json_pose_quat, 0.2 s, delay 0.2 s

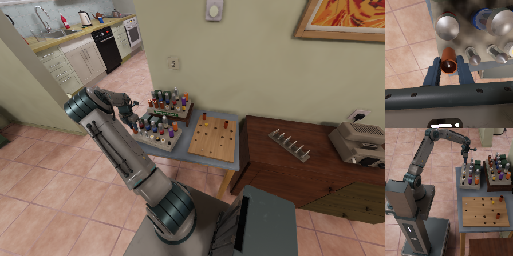R 559 -343 102, 0 -1 -100, -100 -5 0, 27. Base. Head -67 47. Camera -44 77 772, 27 -63 -73, -92 -40 0
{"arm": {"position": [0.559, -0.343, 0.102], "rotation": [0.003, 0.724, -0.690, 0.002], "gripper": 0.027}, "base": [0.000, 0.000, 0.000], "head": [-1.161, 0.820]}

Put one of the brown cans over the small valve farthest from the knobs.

{"arm": {"position": [0.559, -0.343, 0.089], "gripper": 0.000}, "head": [-1.160, 0.820]}
